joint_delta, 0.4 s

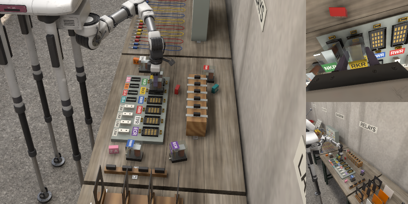R joints -58 99 92 132 84 81 106, 590 -55 89, 0 -1 -100, 0 -100 1, 50. Torso joints 672. Base. Camera 749 -1729 1312, -8 77 -63, 100 10 -1

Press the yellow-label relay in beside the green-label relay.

R509481544495542481496490 B500500500
